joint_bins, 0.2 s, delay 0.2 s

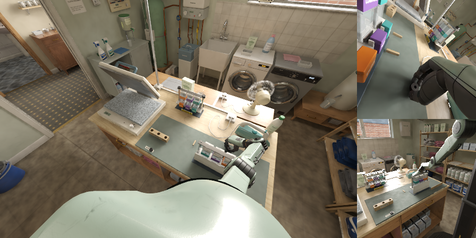R joints 18 41 32 39 -73 -97, 687 -66 31, 0 0 -100, 39 92 0, 24, tips 20 33 149, 31 75 150, 8 75 150, -14 48 80. Torso joints 830. Base. Camera 95 40 944, 54 33 -78, 53 -85 0

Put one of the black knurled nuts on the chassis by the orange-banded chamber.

128 125 140 127 122 133 12 129 141 123 127 122 127 128 122 126 128 128 126 128 128 128 128
